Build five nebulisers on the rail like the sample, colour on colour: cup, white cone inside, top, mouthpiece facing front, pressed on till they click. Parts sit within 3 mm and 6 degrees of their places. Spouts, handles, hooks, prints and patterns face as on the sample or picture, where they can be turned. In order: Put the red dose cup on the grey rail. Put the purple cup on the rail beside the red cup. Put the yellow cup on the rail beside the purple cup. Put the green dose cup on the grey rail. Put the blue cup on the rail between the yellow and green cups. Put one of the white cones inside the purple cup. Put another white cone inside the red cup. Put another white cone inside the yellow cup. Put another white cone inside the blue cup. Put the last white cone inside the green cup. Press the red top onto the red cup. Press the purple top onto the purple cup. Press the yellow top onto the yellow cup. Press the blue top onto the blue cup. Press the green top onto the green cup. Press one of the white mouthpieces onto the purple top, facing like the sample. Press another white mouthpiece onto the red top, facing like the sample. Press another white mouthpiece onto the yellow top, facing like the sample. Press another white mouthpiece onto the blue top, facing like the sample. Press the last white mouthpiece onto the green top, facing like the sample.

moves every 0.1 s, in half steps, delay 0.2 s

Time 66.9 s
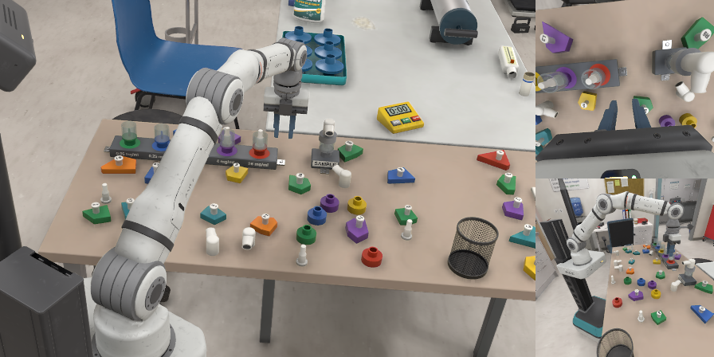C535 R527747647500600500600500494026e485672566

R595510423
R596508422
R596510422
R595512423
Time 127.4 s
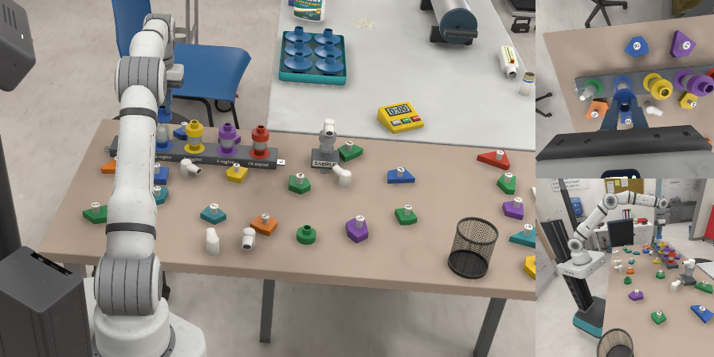C535 R443741664500600499600500494021e447669572

hold
R500500500
R500502500
R500506500
R501512498
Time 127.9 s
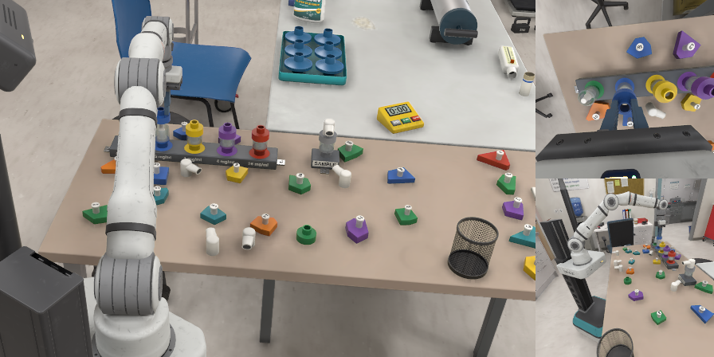C535 R443742665500600500600500494021e447670573

R501524498
R500532500
R499530502
R500522500
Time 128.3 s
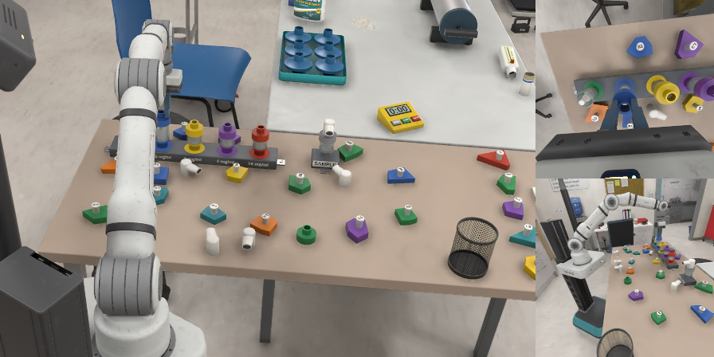C535 R443745665500600500600500494021e447670573

R501518498
R500520500
R500528500
R500536500
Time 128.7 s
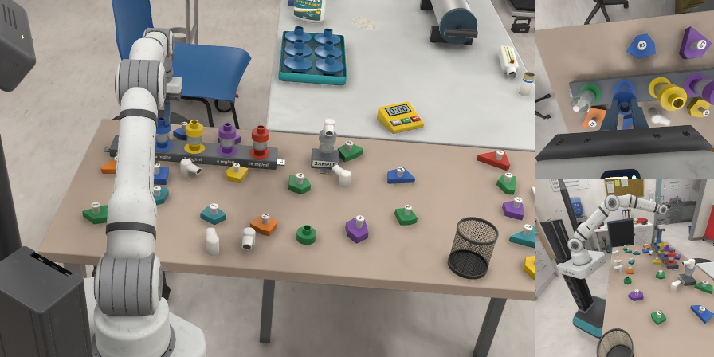C535 R443750665500600500600500494021e447671574

R500546500
R500552500497500501500
R500550500
hold
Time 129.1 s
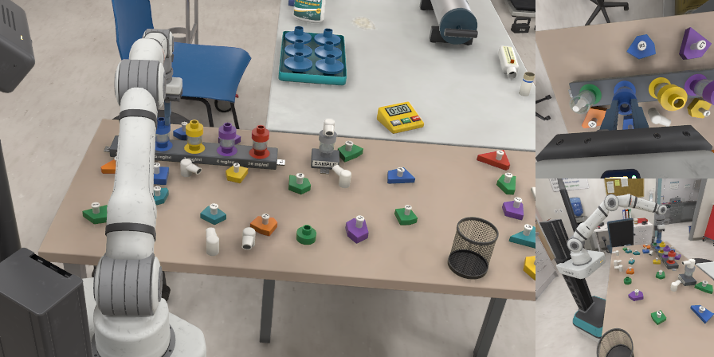C535 R443751665500600501600500494022e447671574

hold
R500526500
R500508500497500501510
R500504500497500501508
R500502500
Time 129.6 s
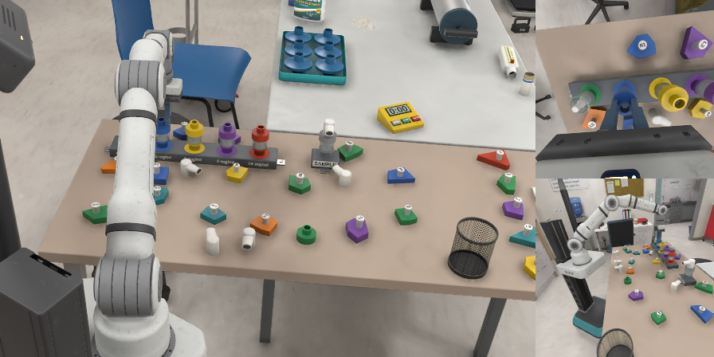C535 R443751665500600500600500494022e447672574

hold
hold
hold
hold
